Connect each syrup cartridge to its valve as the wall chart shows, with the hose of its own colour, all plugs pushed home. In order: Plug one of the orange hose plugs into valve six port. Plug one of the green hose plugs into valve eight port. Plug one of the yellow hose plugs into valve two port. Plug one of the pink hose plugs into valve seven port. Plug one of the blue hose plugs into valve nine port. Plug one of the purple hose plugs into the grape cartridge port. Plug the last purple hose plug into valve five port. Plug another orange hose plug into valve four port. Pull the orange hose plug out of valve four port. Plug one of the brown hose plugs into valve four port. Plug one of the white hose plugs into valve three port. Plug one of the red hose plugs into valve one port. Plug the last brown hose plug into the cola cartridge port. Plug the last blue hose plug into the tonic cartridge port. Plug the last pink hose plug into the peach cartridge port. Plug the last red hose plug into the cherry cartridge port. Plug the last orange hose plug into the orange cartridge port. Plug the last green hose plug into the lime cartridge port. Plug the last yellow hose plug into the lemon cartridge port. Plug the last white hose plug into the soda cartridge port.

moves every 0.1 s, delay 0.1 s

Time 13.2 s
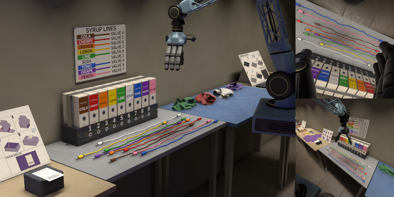C514 R539591812500600500465500406153t500408676i530590678m500590678r470590678e632483755

hold
Ri500503499r500503499
Ri500513494r500513494
Ri500520490r500520490
Ri500527483r500527483
Ri500521485r500521485
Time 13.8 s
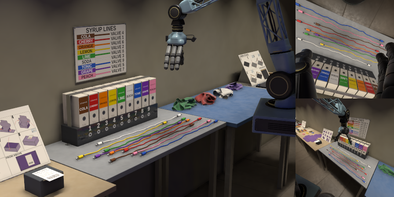C514 R539591812500600500465500406153t500408676i530606671m500590678r470606671e632483755

Ri500514489r500514489
Ri500507494r500507494
hold
hold
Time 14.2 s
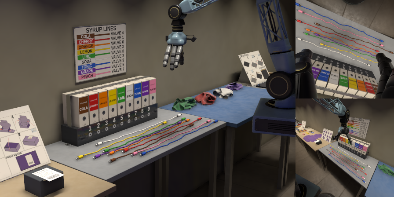C514 R539591812500600500465500406153t500407676i530624658m500590678r470624658e632483755

B505500500
B519500500
B534500499
B542500499
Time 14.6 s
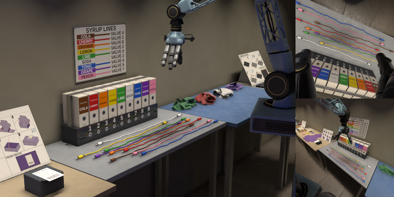C514 R535591813499600501465500406153t500407676i530625657m500590678r470625657e629483756

B541500499
B530500500
hold
hold
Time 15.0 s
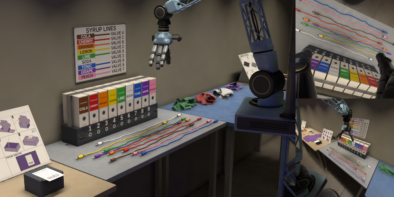C514 R520592819500600500465500406153t500407676i530625657m500590678r470625657e614483762

hold
hold
R498503499
R499509490500498501500t500504500m500497500
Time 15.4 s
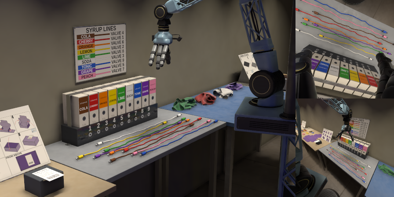C514 R520592819500600500465500406153t500407676i530625657m500590678r470625657e614483762

R498519480501497503500t500507500m500493500
R495532469502495504500t500510500m500490500
R494540461502494505500t500510499m500490499
R493543457501493506500t500509499m500490499
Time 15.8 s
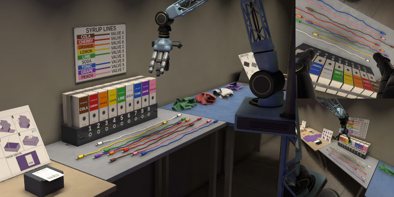C514 R519602809496600502470501405141t500416676i530625657m500581679r470625657e614483760

R494543458501493506500t500508500m500490500
R494543457501493506500t500507500m500490500
R494542459501493506500t500506500m500489500
R495535466501494505500t500507500m500489500
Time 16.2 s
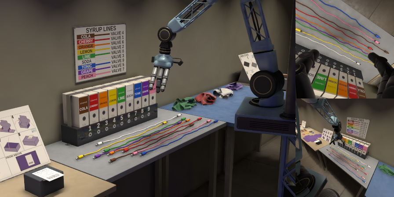C514 R515620791488599503479501402119t500426676i530625657m500568678r470625657e612483758

R496525475500496504500t500507500m500489500
R498513487t500508499m500489500
Rt500508500m500489500
R500500500500499501500t500509500m500489498
